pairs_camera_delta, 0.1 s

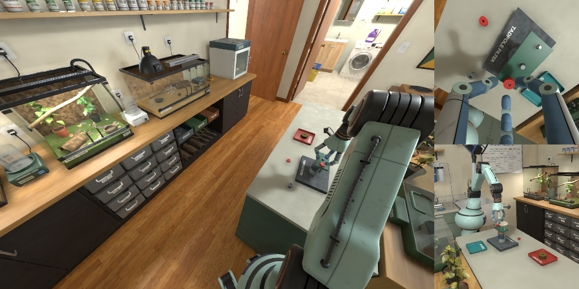R 547 74 738, -1 73 69, 89 32 -32, 35, tips 0 -26 146, 22 13 146, -22 12 146. Base. Camera 739, 0 -73 -69

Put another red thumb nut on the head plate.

position x=-20 y=-16 z=+29 rotation rx=+0.0 ry=-11.0 rz=-10.4 grip=+1 thumb thumb_x=+0 thumb_y=-1 thumb_z=+0 index index_x=+1 index_y=+0 index_z=+0 middle middle_x=+0 middle_y=+0 middle_z=+0 | base forward=+0 left=+0 turn_left=+0.0
